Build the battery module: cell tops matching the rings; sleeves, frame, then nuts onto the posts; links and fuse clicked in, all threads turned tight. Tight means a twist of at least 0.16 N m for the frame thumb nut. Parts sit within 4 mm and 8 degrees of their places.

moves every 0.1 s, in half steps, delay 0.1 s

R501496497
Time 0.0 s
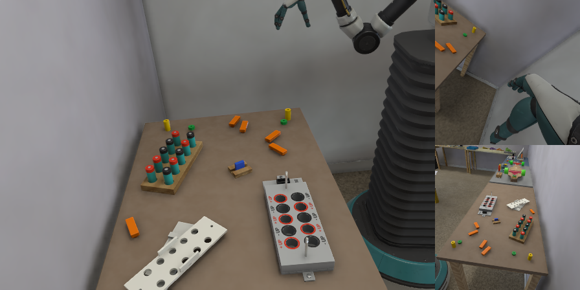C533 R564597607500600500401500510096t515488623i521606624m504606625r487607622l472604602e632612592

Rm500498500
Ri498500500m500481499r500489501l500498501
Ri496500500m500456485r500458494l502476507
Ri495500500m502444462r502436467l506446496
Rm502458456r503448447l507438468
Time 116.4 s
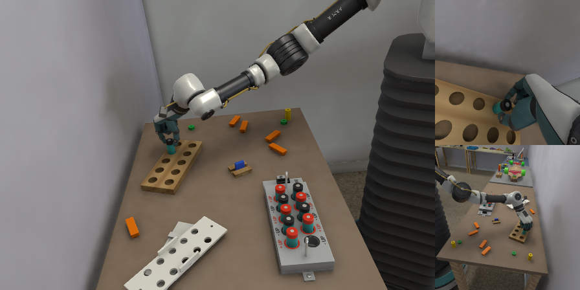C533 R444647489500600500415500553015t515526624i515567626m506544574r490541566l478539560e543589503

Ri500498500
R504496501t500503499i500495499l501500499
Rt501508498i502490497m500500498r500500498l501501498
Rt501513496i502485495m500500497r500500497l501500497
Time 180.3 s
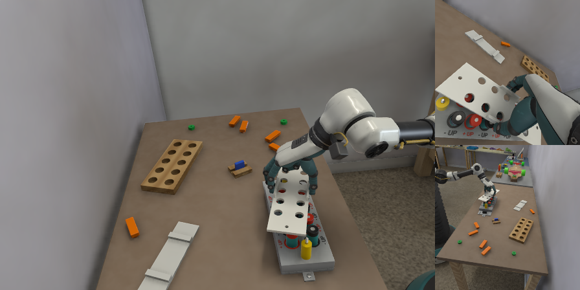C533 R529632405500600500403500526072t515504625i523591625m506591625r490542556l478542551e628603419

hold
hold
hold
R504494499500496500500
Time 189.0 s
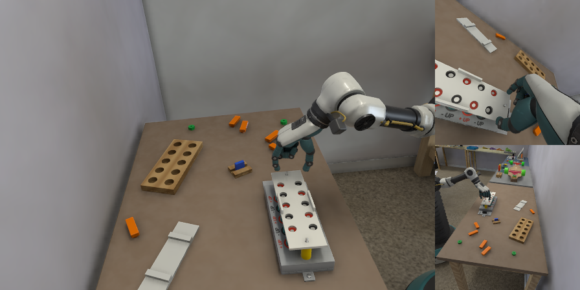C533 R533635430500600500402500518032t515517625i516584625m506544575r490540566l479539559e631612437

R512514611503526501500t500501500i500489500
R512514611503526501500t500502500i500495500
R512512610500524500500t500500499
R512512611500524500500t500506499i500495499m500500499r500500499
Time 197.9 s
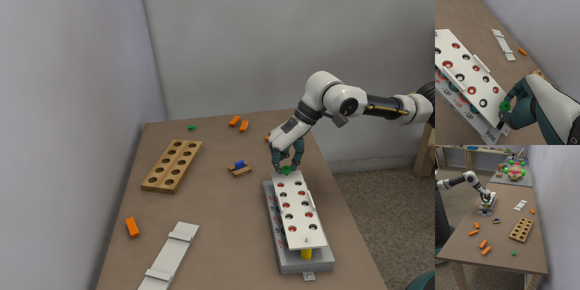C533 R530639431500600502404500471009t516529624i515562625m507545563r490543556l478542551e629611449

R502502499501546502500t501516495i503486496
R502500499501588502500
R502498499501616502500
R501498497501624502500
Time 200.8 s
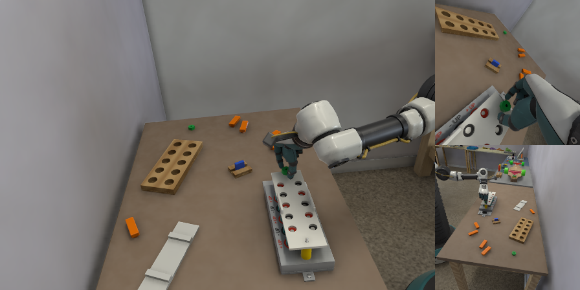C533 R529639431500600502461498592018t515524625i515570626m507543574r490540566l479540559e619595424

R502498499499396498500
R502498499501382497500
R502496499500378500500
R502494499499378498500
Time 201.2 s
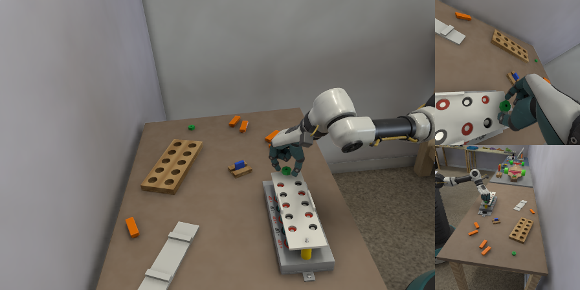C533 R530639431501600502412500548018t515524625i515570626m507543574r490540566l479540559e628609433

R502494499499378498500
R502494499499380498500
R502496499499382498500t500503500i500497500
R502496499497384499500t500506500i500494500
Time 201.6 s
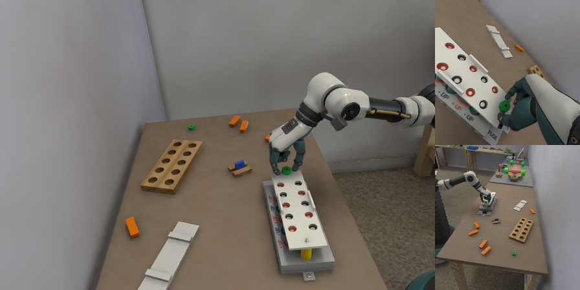C533 R530639431500600503405501469018t515524625i515570626m507543574r490540566l479540559e628611449

R502496499497386497500
R502494499497410497500t500506500i500494500
R503494497497452499500t500500499i500494500
Ri500493500
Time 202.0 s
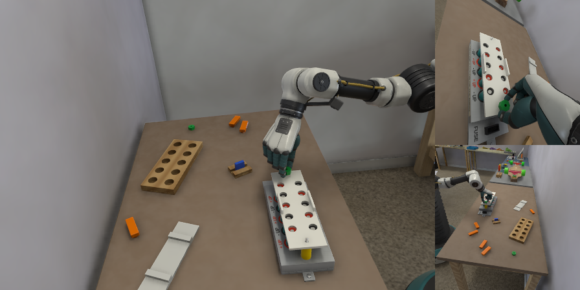C533 R530639431500600502450502413011t515528625i515565626m507543574r490540566l479540559e618600456

R504496499500498500500t500511497i501491497m500501499
R503496501500514500500t502527492i504479491m500500497r500500498l500500498
R503498501500538500500t504539484i507467483r500500497
R504496499500560500500t504540481i507464480m500500497l501500497
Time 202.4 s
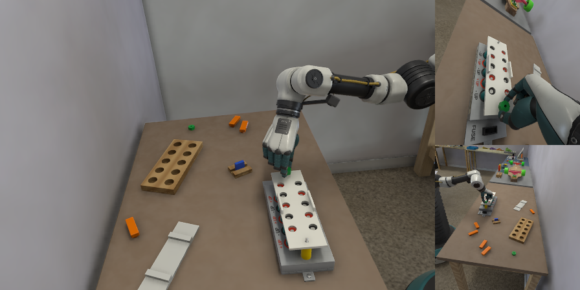C533 R530639431500600502454502411009t515529624i515562626m507544573r490540566l479540559e617599456

R504496499501568502500m500500497r500500497
R503496497501570502500m500500497r500500497l501501498
R503496497501568502500t506538482m500500497l500500498
R501496497501568502500i507463480m500500497r500500497l500500498
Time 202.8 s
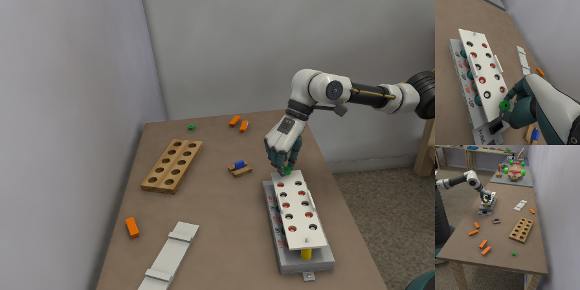C533 R530639431500600502421501439007t513531624i516562626m507544570r490540562l479540556e625608455

R502496499501568502500
R502496499501568502500t508539481m500500497r500501497l500501498
R502496499501568502500
R501496497501570502500t508539481m500500497l500501498
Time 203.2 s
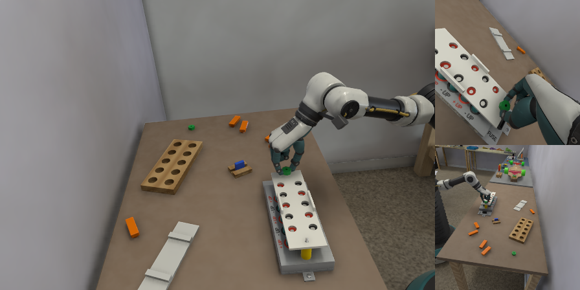C533 R530639431500600502402500480007t513531624i516562626m507544567r490540559l479540554e630612447

R501496497500568500500m500501498r499501498l500501498
R503496497500554500500
R503496497500530500500
Ri508464480m500501499r500502499
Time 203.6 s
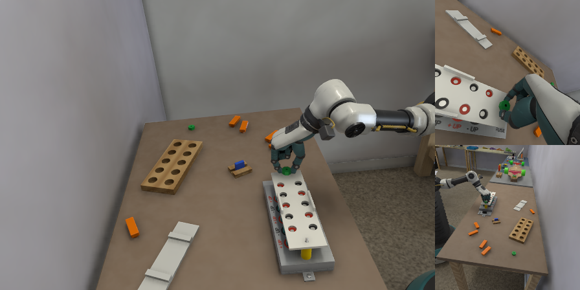C533 R530639431500600501403500523008t514531624i515562626m507544564r490541556l478542551e630611439

hold
hold
R501496497500524500500
R501496497501550502500
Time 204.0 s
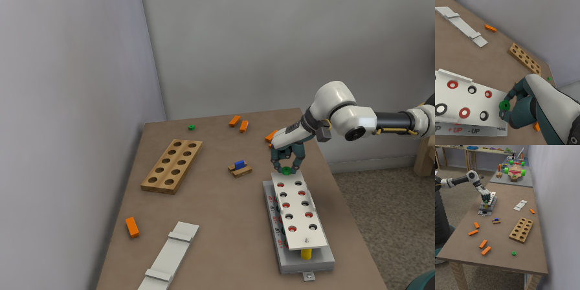C533 R530639431500600501404500528008t514531624i515562626m507545563r490543556l478542551e630611438

R501496497501564502500
R503496497501566502500
R501496497501566502500
R501496497503566501500
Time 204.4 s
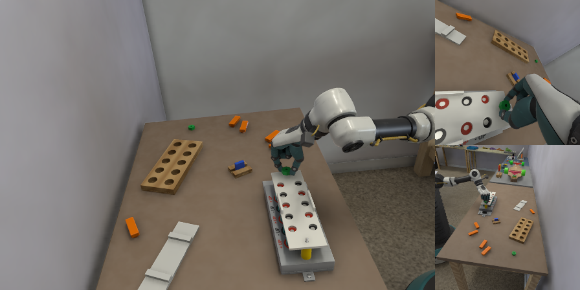C533 R530639431500600501421499561008t514531624i515562626m507545563r490543556l478542551e627607431

R501496497501566502500
R501496497501566502500
R501496497500564500500
R501496497500560500500
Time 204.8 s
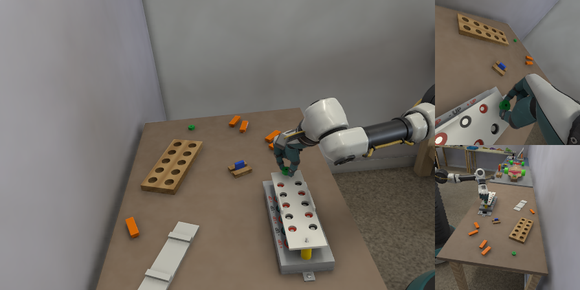C533 R530639431499600502454498589008t514531624i515562626m507545563r490543556l478542551e620598425

R501496497500542500500
Rt509538482
hold
hold
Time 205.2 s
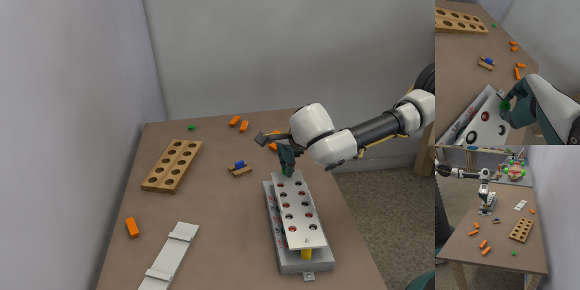C533 R530639431500600502482498598008t514531624i515563626m507545563r490543556l478542551e613585422

Rt504524491i504476490
R501494497t500504499i501496499
Rt499498500i500502500
Rt499496500i500503500
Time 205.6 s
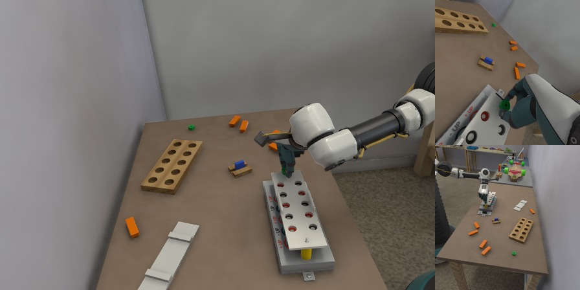C533 R530639431500600502482498598008t515531624i515564626m507545563r490543556l478542551e613585422

Rt499492500i500506500m500500502r500499501l500499501
Rt500493500i500506499m500501504r500499502
Rt501496500i500503499m500498507r500498506l501498505
Rm499498508r500499504l501499504
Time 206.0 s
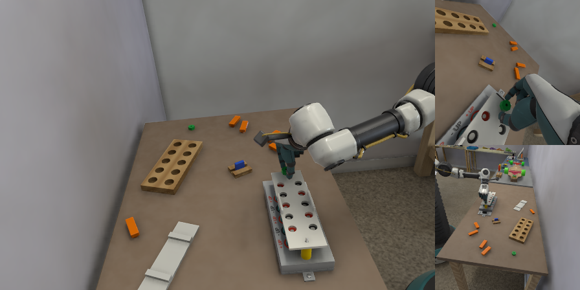C533 R529639431500600502482498598018t514524624i515570626m507546564r490542557l478541552e613586422

Ri500499500m499498507r500499503
Rm500500502r500498503l501499503
R504496499500492500500m500500502r500498503
R504496499500470500500r500499503l500499503
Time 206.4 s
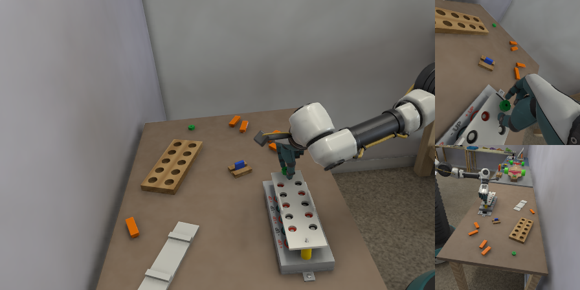C533 R530639431500600502482498598019t515523624i515571625m506543572r490540561l479539556e613586422

R504496501500448500500m500500502r500500502
R504496501500438500500
R503496501500426500500r500501501l500501501
R502496499499404498500r500501501
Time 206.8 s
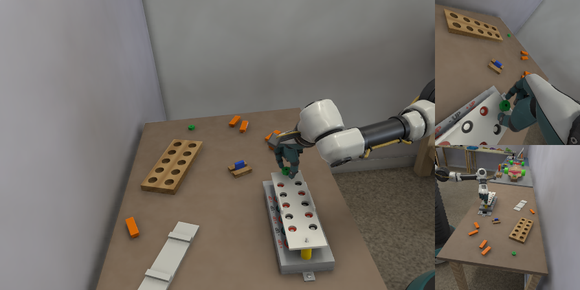C533 R530639431500600502455498589019t515523624i515571625m506543574r490539565l478538559e620597425

R502496499501386497500r500501501
R502494499500380500500
R504496499500378500500
R502496499499378498500
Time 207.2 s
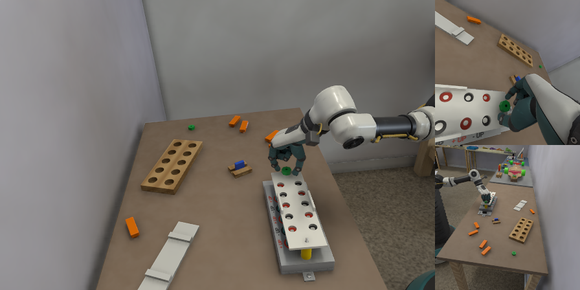C533 R530639431500600502408500538019t515523624i515570625m507543574r490540566l478539560e629610435

R502496499499378498500
R502496499499380498500
R502496499499380498500t500504500i500496500
R502494499499384496500
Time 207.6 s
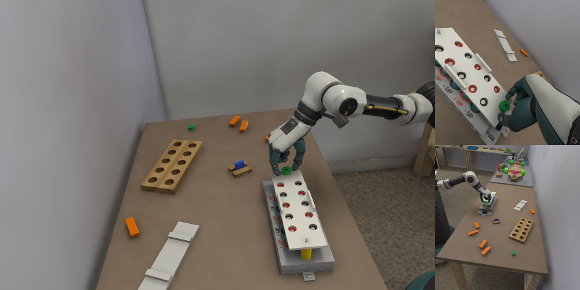C533 R530639431500600503409501459019t515523624i515570625m507543574r490540566l478539560e628610451

R502492499497404497500t500504500i500495500
R503494497497444499500t500504500i500495500
R504496499497480499500i500495500
R504498499t500499500i500495500
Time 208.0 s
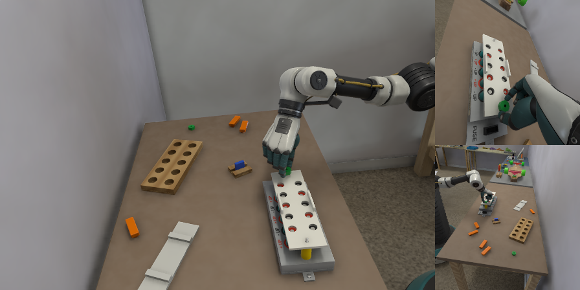C533 R530639431499600502451502413012t515527624i515565625m507543574r490540566l478539560e618600456

R502496499500510500500i501495500
R502498499500534500500t501511497i502489496m500500499r500500499
R504498501500556500500t502527491i504476490m500500497r500500497l501500497
R504498501501566502500t505539483i507466482
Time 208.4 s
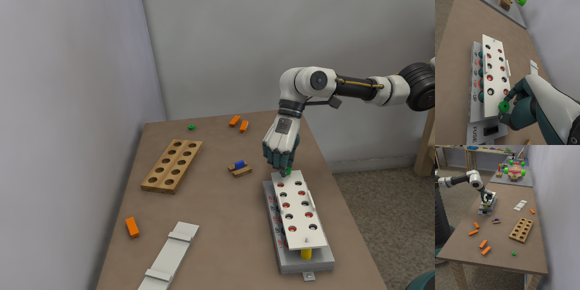C533 R530639431500600502445501416011t515527624i516562626m507543574r490540566l478539560e619602456

R504496499501568502500i507466482m500500497r500500497
R504496499501570502500t506537483i508465481m500500497r500500497l501500498
R504496499501568502500m500500497l500500498
R502496499501568502500i507465481m500500497r500500497l500500498
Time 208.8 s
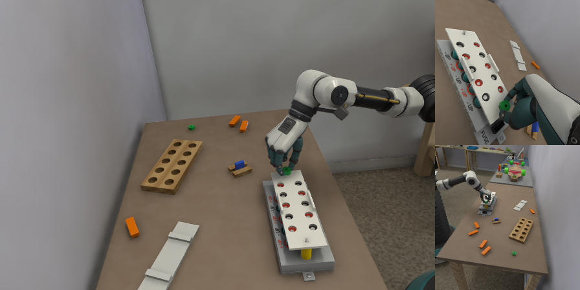C533 R530639431500600502414501450007t514530624i515561625m507544570r490540562l479539556e627609453

R501496497501568502500m500500497r500500497l500500498
R503496497501568502500
R503496497500568500500m500500497r500501498l500501498
R503496497500570500500
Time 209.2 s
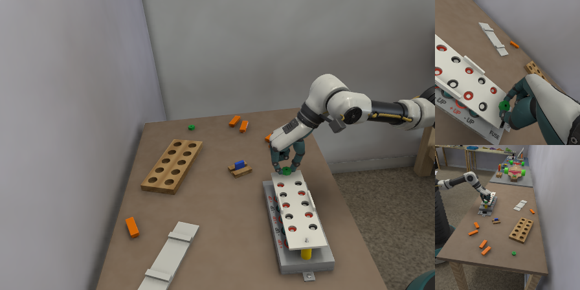C533 R530639431499600502400499493007t514530624i516561625m507544567r491540559l479540554e630612445

R503496497502560499500
R503496497503534501500m500501498r499501499l500501498
hold
hold
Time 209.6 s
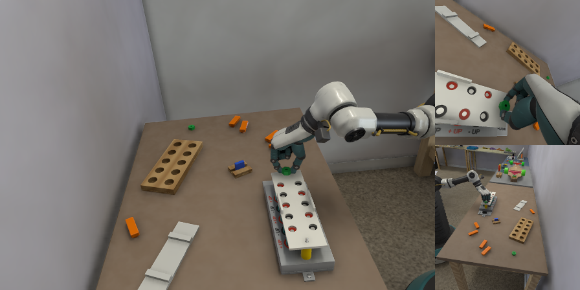C533 R530639431500600502405499531007t513530624i516562625m507544564r490541557l479541552e630611437

R502496499500524500500t508536483r500501499
R501496497500548500500
R503496497500562500500
R503496497501562502500
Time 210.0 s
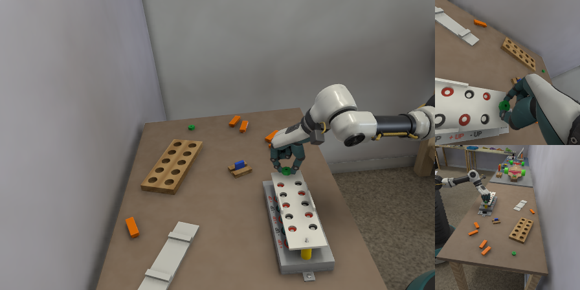C533 R530639432500600502411499545008t514530624i516561625m507545563r490542556l478541551e629609434

R503496497501562502500
R503496497501564502500
R501496497500564500500
R501496497500564500500
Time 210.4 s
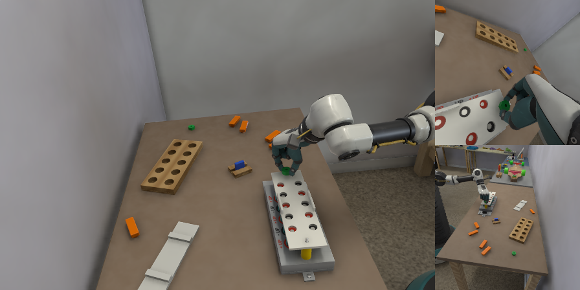C533 R530639432500600502437498578008t514531624i516562625m507545563r490542556l478541551e624603428

R503496497501560502500
R503496497499556503500
R503496497499540503500
R501496497500520500500t509536483r500501499
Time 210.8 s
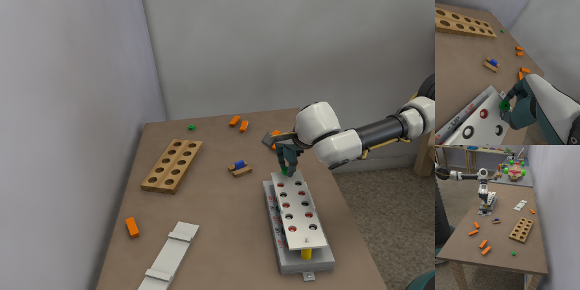C533 R530639432500600502474498596008t514531624i516562625m507545563r490542556l478541551e616591423

hold
hold
hold
Rt505523492i504477491
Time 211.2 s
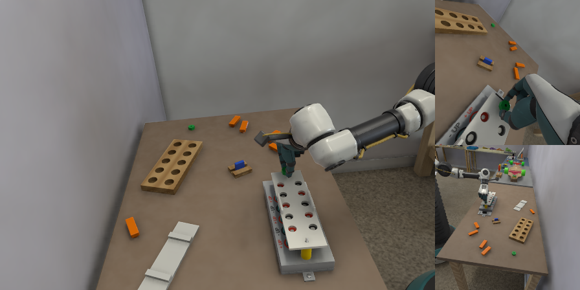C533 R530639432500600503483497598008t515531624i516562625m507545563r490543556l478541551e613586422

Rt500504499i500496499
R501494496t500498500i499502500
Rt501496500i495504499
Rt502493500i498506499m500500502r500499501l500499501
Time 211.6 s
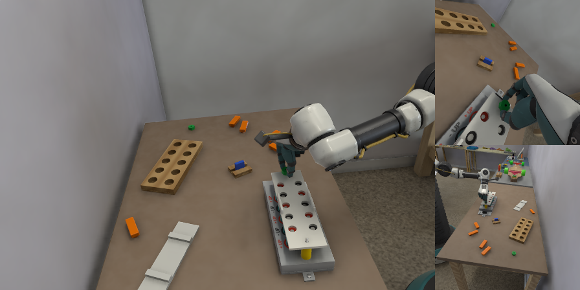C533 R530639431500600502483498598010t513530624i517564626m507545563r490543556l478541551e613586422

Ri499505499m500499505r500499502l501498503
Ri499504500m500500506r500498506l500498505
Rt501499501i500501501m499500506r500499504
Rm499500506r500497504
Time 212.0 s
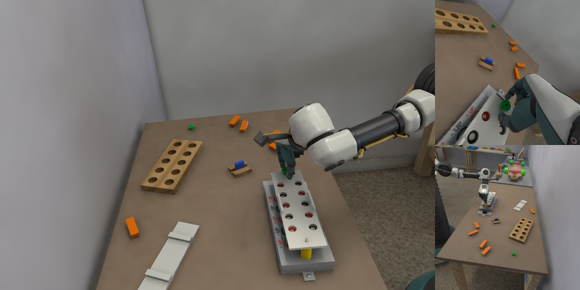C533 R529639431500600502482498598019t514523624i515570625m507544567r490542558l479539553e613586422

Ri500499500m500499504r500498503l500501503
R503496501500490500500m500499503r500499503
R502496499500468500500m500500502r500500502l501501503
R504496501499448498500r500500502
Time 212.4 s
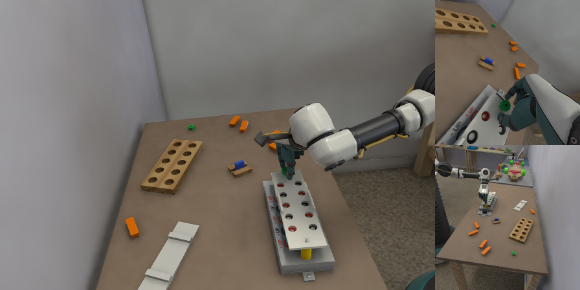C533 R529639431500600502480498598018t515523625i515570625m506543573r490539563l478540557e614587422

R506496500500438500500r500500502l501500501
R504496501500424500500r500501501l500499501
R504498499499404498500r500501501
R502496499501388497500
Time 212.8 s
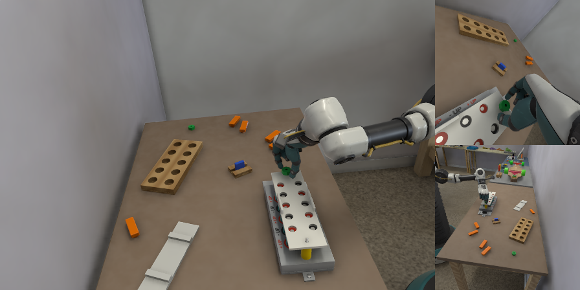C533 R530639431500600502443499582018t515523625i515570625m506544574r490539565l479540559e623601427

R502496499499382498500
R502496499499380498500
R502494499499380498500
R502494499500380500500
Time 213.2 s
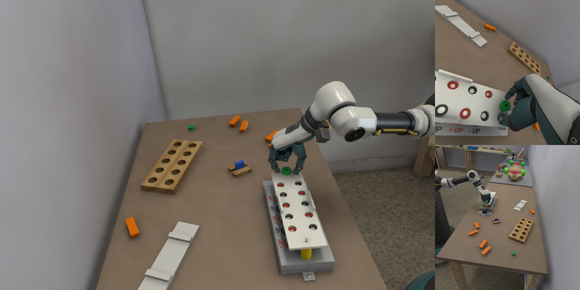C533 R530639431501600502402500519018t515523625i515570625m506544574r490540566l478539560e630611439

R502496499499380498500t500502500
R502496499499382498500t500506500i500496500
R502494499499384496500
R501494497497410497500t500505500i500496500
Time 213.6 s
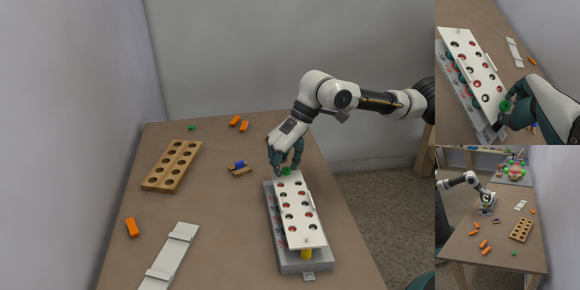C533 R530639431500600503418502443016t515525625i515569625m506544574r490540566l478539560e626608453

R501494497497450499500t499500500i500496500
Ri500496500
Ri500496500
R503498501500514500500t500501499i500495500
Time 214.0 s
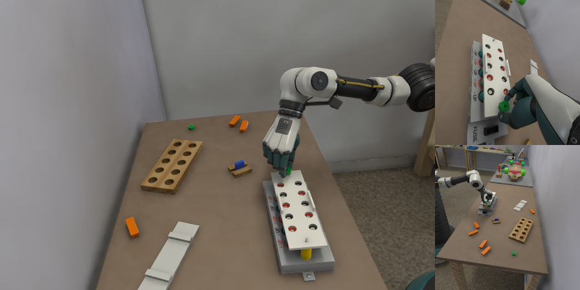C533 R530639431499600502448502414012t515527625i516564625m506544574r490540566l478539560e619601456

R503498501500540500500i500497500
R504498501500560500500t501516496i502487496m500500499r500500499l501500499
R504498499500568500500t503530489i505474488m500500497r500500497l501500497
R504498499501568502500t504539483i507464480
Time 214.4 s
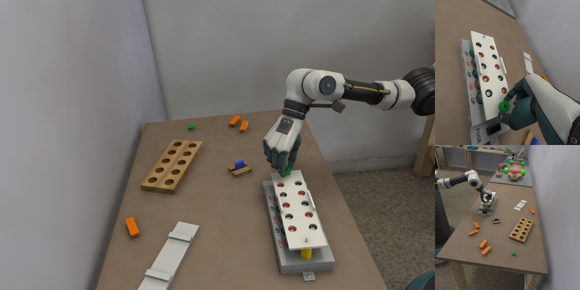C533 R530639431500600502431502428010t515528624i516562626m506544574r490540566l479539560e623605456

R502496499501568502500t505537483m500500497r500500497
R502496499501568502500t505538483m500500497r500500497l500500498
R504496499501568502500m500500497l501500498
R504496499501568502500m500500497r500500497l501501498
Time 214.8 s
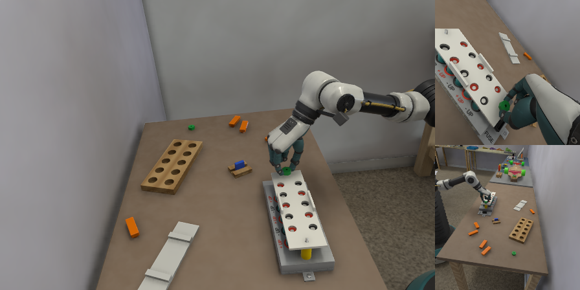C533 R530639431500600502406501467008t514530624i516561625m506544571r490540562l479539556e628611450

R504496499501568502500i507464480m500500497r500500497l500501498
R502496499501570502500
R503496497501568502500m500500497r500501498l500500498
R503496497501554502500
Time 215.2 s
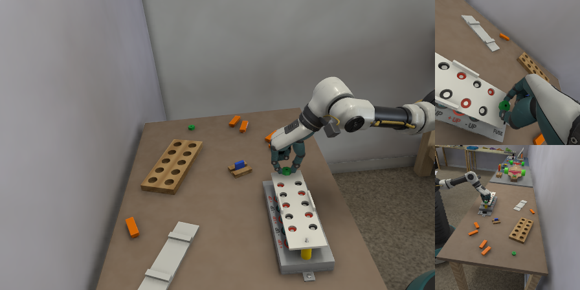C533 R530639431500600502401500512008t514530624i516561625m506544567r491540559l479540554e630612441

R504496499500530500500m500500497r499501498l500501498
hold
hold
Rt508537483i507465481m500501499r500502499l500501499
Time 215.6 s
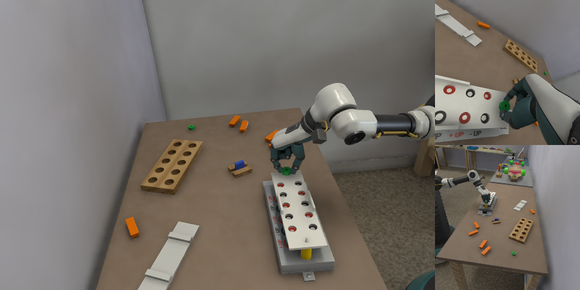C533 R530639431500600501407499537007t513530624i516561625m506544564r490541557l479541552e630611436

R504496499502502499500
R503496497500522500500
R503496497501544502500
R503496497501556502500
